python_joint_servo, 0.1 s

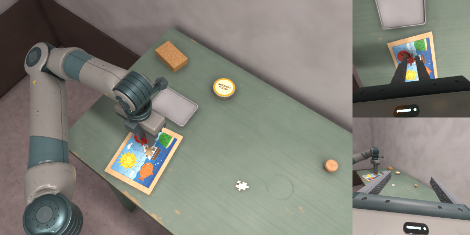R joints 74 30 -22 85 -62 75 -34, 659 -111 322, 6 100 -7, 100 -6 4, 128. L joints 92 97 -62 138 -67 109 94, 290 467 39, 0 -1 -100, 75 -66 1, 28. Torso joints 463. Camera 354 32 995, 3 46 -89, 99 -12 -3
right.servo_j([1.284, 0.530, -0.387, 1.480, -1.076, 1.315, -0.588])
right.gripper.move(0.128)
left.servo_j([1.608, 1.696, -1.079, 2.411, -1.162, 1.909, 1.637])
left.gripper.move(0.028)
torso.move(0.463)

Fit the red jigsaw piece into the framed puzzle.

right.servo_j([1.283, 0.530, -0.387, 1.479, -1.077, 1.315, -0.589])
left.servo_j([1.634, 1.752, -1.144, 2.411, -1.203, 1.902, 1.693])
left.gripper.move(0.025)
